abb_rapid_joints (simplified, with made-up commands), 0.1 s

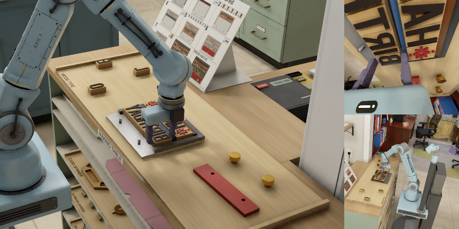R joints 4 22 -29 116 0 54 34, 434 -199 43, -1 0 -100, 100 0 -1, 56. Torso joints 397. Camera -199 -1320 860, 43 75 -51, 88 -48 3
MoveAbsJ [4.4,21.5,-29.4,116.1,0.1,54.1,33.5], v10, fine, tool0;
g_MoveTo 55.7;
Set_torso [396.6];

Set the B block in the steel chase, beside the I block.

MoveAbsJ [4.4,21.5,-29.4,115.9,0.0,54.3,33.6], v10, fine, tool0;
g_MoveTo 64.5;
